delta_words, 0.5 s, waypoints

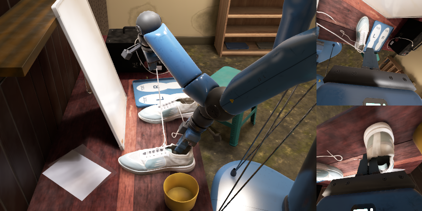R 88 767 759, -42 91 4, -13 -1 -99, 8. L -17 498 912, 4 89 46, -32 -43 85, 0. Base. Camera 825, 1 60 80, 100 -1 0

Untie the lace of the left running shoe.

R right 1 down 4 away 1 tipaway 0 close 8 L left 3 down 146 away 110 tipnear 1 cw 11 open 1 B500500500
